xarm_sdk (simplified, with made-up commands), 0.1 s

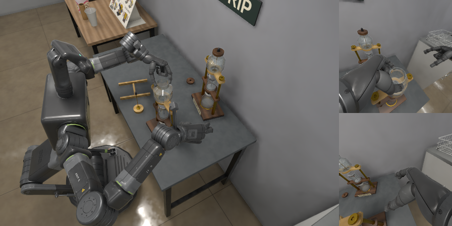R 561 -261 368, 24 66 -71, 94 -34 0, 94, tips 15 -8 124, 24 101 126, 7 101 126, -10 40 66, -22 39 60. L 475 -33 410, 3 -67 -74, -100 -4 0, 33, tips 15 -14 124, 13 -79 125, 6 -45 62, -10 -43 56, -22 -42 51. Base. Camera 336 -750 1138, 14 59 -79, 97 -23 0
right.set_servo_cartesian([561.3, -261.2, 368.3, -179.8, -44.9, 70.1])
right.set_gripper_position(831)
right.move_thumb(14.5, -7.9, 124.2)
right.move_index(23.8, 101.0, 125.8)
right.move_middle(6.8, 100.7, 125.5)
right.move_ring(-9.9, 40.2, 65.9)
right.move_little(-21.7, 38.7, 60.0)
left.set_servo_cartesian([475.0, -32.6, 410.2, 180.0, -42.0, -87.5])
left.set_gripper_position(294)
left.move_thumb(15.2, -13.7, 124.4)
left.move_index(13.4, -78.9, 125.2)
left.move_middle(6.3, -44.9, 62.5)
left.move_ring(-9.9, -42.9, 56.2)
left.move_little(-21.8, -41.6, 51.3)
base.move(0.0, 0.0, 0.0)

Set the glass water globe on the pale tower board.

right.set_servo_cartesian([561.8, -261.4, 367.9, -179.8, -44.8, 70.1])
right.move_thumb(14.5, -8.0, 124.7)
right.move_middle(6.7, 100.9, 125.5)
right.move_little(-21.5, 38.6, 60.0)
left.set_servo_cartesian([475.5, -32.1, 409.8, 179.6, -41.9, -87.2])
left.set_gripper_position(304)
left.move_thumb(15.4, -13.4, 124.4)
left.move_index(13.3, -80.4, 125.2)
left.move_middle(6.3, -44.9, 62.4)
left.move_ring(-10.0, -43.2, 56.1)
left.move_little(-21.1, -40.8, 52.0)
base.move(-0.1, 0.0, 0.0)
